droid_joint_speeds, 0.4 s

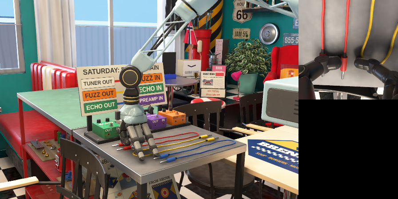R joints 11 66 33 91 -53 39 -127, 765 141 10, 2 0 -100, -100 7 -2, 24, tips 0 -25 157, 30 123 158, 0 22 160, -30 123 158. Torso joints 672. Camera -167 787 436, 77 -61 -21, -62 -79 1

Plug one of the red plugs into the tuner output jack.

[0.05, 0.07, 0.08, -0.07, 0.13, 0.19, -0.14, 0.84, 0.000, 0.000, 0.000, 0.000, 0.000, 0.000, 0.000, 0.000, 0.000, 0.000, 0.000, 0.000, 0.000]
